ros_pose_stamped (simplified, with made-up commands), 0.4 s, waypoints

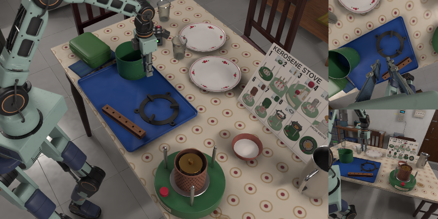R 325 431 974, 1 0 -100, 73 -69 0, 22. Base. Camera 803 -515 1958, -26 60 -76, 93 38 -2
pose: {position: {x: 0.3252, y: 0.4307, z: 0.9736}, orientation: {x: 0.919, y: 0.395, z: 0.003, w: 0.001}}
gripper: {position: 0.0215}
base: {forward: 0.0000, left: 0.0000, turn_left: 0.000}

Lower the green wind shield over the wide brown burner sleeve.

pose: {position: {x: 0.2171, y: 0.5465, z: 0.9325}, orientation: {x: 0.920, y: 0.391, z: 0.002, w: -0.003}}
base: {forward: -0.0001, left: 0.0002, turn_left: 0.000}
